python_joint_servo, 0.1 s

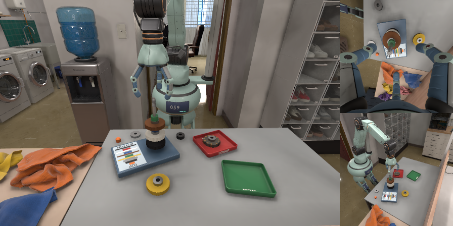R joints 12 18 87 2 67 0, 494 -104 274, 0 0 -100, 97 -22 0, 95, tips 0 -55 147, 48 28 146, -48 28 146. Torso joints 262. Base. Camera 1043 -61 480, -89 1 -46, 1 100 0
arm.servo_j([0.211, 0.314, 1.510, 0.035, 1.168, 0.003])
arm.gripper.move(0.095)
arm.move_thumb(0.000, -0.055, 0.147)
arm.move_index(0.048, 0.028, 0.146)
arm.move_middle(-0.048, 0.028, 0.146)
torso.move(0.262)
base.move(0.000, 0.000, 0.000)

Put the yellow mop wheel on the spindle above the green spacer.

arm.servo_j([0.177, 0.424, 1.400, 0.031, 1.167, 0.039])
arm.move_thumb(0.000, -0.056, 0.146)
